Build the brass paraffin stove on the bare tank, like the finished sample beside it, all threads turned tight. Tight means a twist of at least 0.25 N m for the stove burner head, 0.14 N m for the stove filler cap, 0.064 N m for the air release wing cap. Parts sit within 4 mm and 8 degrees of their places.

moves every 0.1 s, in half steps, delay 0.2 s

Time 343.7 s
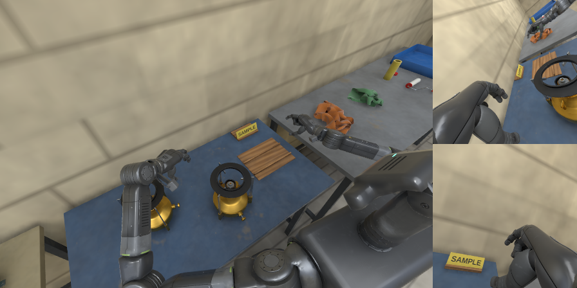C547 R585681443445569547485437576046t515505624i515588626m506544574r490541566l478539559e686669366 L458658364509596525454526415069t515495624i524410626m507411625r490460566l478460560e447653264

L570522505490514505500
L593528505486520508500
L611534507485524509500
L616536506485524509500
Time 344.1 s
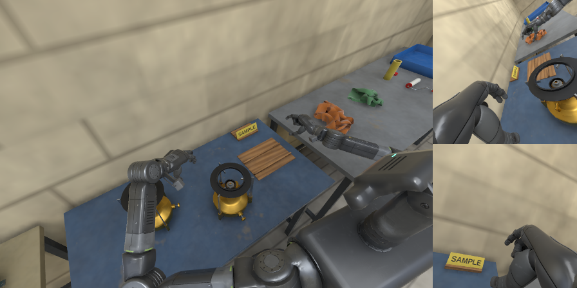C547 R585681443445569547485437576046t515505624i515588626m506544574r490541566l478539559e686669366 L466661364509597521449522417069t515495624i524411626m507412625r490460566l478460560e447655267

L620538508485524509500e509516569
L615538507483524508500
L596536505486522508500
L573534503490516505500
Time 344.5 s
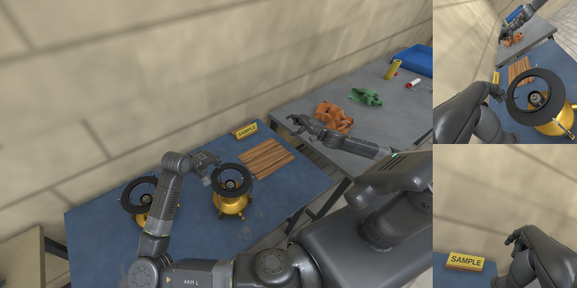C547 R585681443445569547485437576046t515505624i515588626m506544574r490541566l478539559e686669366 L489668365504600509435509425069t515495624i524411626m507412625r490460566l478460560e449658280

L544532501494510501500
L519526500497504501500t500503500i500497500m500497500
L506516499t500507500i500493500m500493500
L501508498m500493500
